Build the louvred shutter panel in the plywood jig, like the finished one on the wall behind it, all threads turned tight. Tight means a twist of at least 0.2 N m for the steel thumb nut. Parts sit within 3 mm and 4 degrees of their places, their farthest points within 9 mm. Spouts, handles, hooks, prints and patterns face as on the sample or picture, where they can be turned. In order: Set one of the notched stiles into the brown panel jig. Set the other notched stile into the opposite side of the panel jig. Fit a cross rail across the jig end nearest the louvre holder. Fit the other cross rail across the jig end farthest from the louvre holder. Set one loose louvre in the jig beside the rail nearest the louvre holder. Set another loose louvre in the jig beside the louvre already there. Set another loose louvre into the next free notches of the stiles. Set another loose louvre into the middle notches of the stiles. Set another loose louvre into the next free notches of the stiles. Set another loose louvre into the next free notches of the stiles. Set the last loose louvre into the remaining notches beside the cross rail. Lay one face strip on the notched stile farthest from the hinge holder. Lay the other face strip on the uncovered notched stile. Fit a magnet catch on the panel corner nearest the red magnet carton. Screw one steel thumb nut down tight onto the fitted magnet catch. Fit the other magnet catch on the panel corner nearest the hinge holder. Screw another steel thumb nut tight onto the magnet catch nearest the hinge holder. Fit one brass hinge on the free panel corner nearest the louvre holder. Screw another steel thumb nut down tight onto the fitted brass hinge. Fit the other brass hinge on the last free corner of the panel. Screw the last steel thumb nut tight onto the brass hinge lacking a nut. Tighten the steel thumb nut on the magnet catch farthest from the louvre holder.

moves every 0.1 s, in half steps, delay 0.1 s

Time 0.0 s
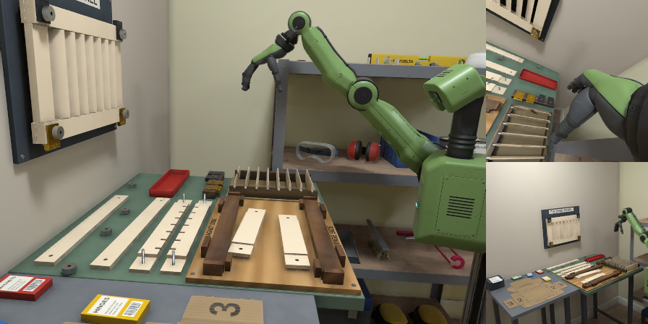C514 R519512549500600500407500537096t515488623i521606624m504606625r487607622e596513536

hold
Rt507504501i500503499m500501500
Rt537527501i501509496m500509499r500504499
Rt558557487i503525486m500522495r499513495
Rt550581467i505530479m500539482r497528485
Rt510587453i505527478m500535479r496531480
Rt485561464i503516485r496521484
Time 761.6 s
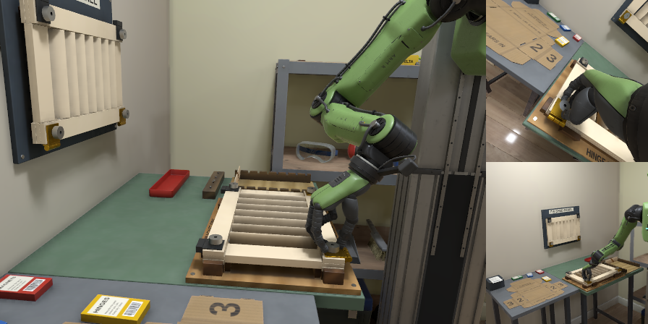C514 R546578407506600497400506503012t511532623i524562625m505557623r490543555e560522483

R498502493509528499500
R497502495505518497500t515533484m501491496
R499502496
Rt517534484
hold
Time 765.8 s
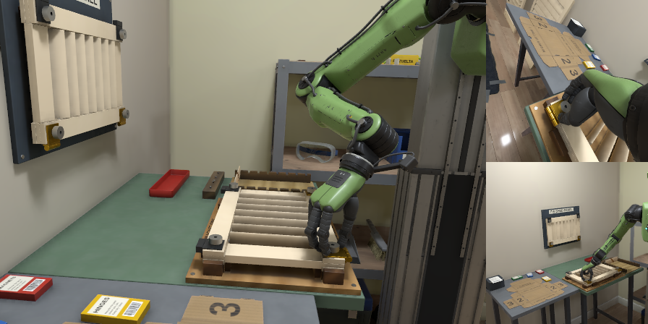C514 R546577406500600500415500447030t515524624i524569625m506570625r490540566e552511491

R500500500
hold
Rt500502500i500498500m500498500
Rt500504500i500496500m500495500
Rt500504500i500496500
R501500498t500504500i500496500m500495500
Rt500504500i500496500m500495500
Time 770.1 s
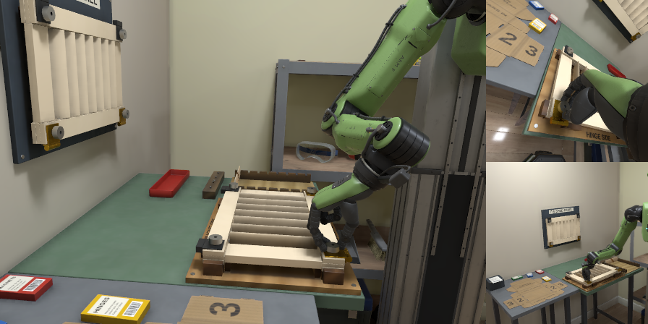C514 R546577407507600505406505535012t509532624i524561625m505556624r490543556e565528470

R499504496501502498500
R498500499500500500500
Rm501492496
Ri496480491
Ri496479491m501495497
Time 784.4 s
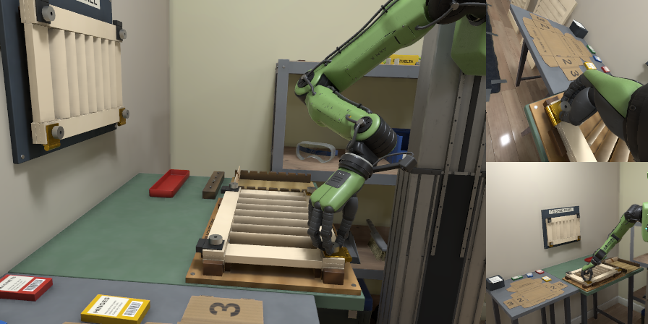C514 R546577406500600500416500446016t514529624i523561625m506560625r490541563e551511491

Rt506534486
Ri497481492r500500497
R500500500500502500500
R500500500499508497500
R502500501497514497500t507531487i496483493m501487493r500501498
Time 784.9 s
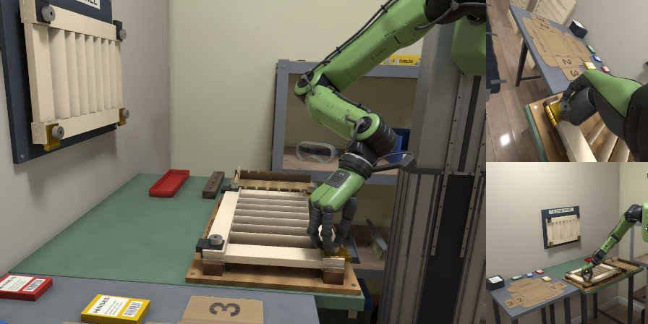C514 R546577407500600500415500447015t513529624i525560625m504558624r490541559e551510491

R500500500497522495500t507526490i496486494m501490495r500501498
R500502500496530494500t507529489i496483493m501490495
R500502500497536495500t508532486i497481492m501488494r500501499
R500502500499536496500t510534485m501486493
R501502498499536496500i495481491r499501499
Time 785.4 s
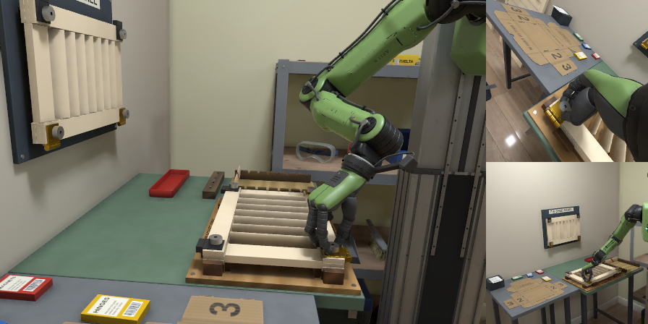C514 R546578407504600496405502470013t510531623i526560625m506558624r490542557e554514489

R501502498501536496500t512533486i494481492m499486493
R501502498503536497500t514533486
R501502498505534497500
R501502498505528497500t518533485i495481491
R503502499505522497500
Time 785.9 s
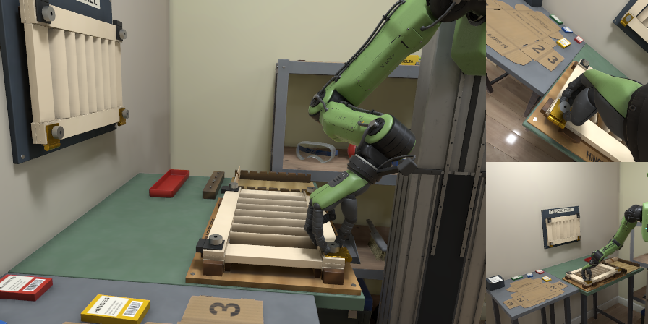C514 R546578407505600496400505500012t506532622i526559625m507558624r489543556e559521483

Rt521533485i494481491
hold
Rt523533485i493481491m498486493
Ri492480491
R501500496503504499500t523533484i491479490
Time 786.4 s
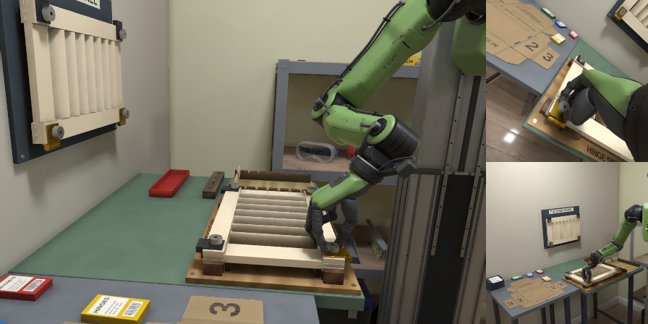C514 R546578407505600498400506507009t507533622i530557624m506557624r489543556e561523481

R500500494504514499500i489478489m500489494
R498502493507524498500i490477489m500491496
R500502487507530498500t509530487i498482493m500496498
R502500482507528498500t509530486i500479492m500495498
R502500482505518497500
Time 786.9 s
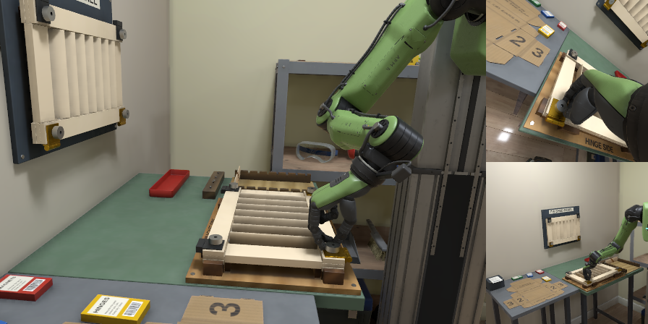C514 R546578409506600502403505525001t509538621i521560625m505548620r489543556e563526476

hold
Rt510529487i494479492m499492497
Rm499491497
R501502496502500501500i496478491m498491496 B500500500
hold
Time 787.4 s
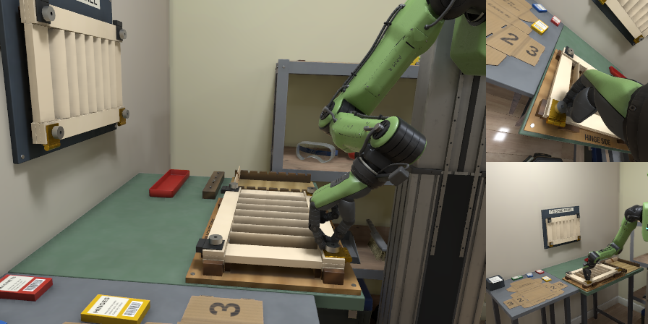C514 R546577409506600504405505530000t505541621i519560626m507547621r489543556e564528473

hold
Rm496487493
Rm496485492
Rt509520489
Rt508519490i497484492m497484491
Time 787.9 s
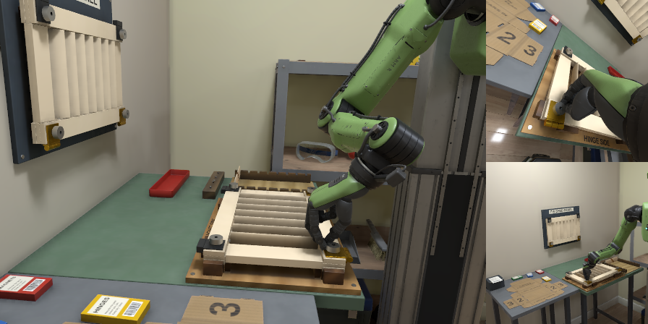C514 R545578410506600505405504531000t511549619i523554625m506555625r489543556e564527473

Rt506507496i498491495m501491494r501499502
Rt503487503i500507500m502506499r501499505
Rt502472506i500515501m501514501r501497507
Rt503468506i501514500m501516501r500498507
Rt504465507i500513501r500499505
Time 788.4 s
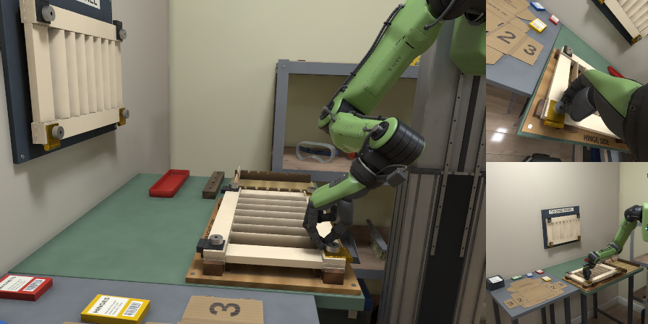C514 R545578410506600505405504531002t511547618i525563625m506564625r490540562e564527473

Rt506462506i499506500r500500503
Rt507460507m500501500
Rt509456506
Rt511454506
Rt512452505
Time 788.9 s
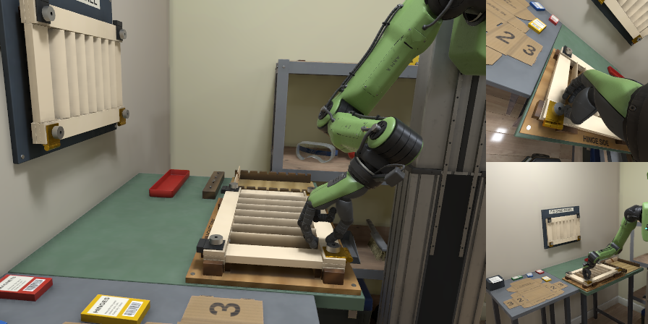C514 R545578410506600506405504531014t512542618i524571625m506572626r490540566e564527473

Rt510452505
Rt510451504
R509502484t511450503
Rt511449503
Rt510449503
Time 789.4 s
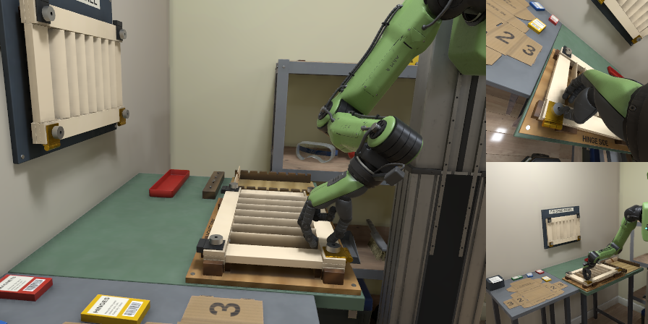C514 R545577410507600506405504531016t512540620i524571625m506572625r490540566e564527473

Rt509448503
R510504482496498499500t508448502
R510504482494498500500t506448502
R508504488t509449501
R503500497497500503500t512471500
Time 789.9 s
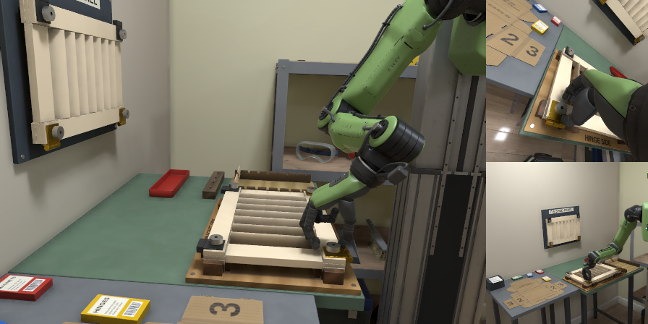C514 R546578408507600502405506530050t513506625i524571625m506572625r490540566e564528473

R496496511497500503500t501518501
R494498519497500503500t498528501
R496498520495500503500t497524500
R500498513492500504500
R501496509492500504500
